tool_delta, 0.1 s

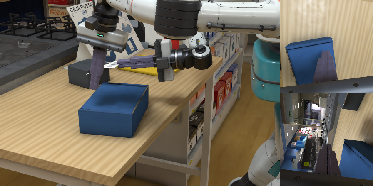R -62 385 1258, -97 13 19, 12 99 -5, 0. L -130 389 1070, -20 98 5, -96 -21 20, 0. Base. Camera 533, 0 36 93, 100 1 0

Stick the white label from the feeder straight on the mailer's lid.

R453507479497490498499 L500500500 B500500500
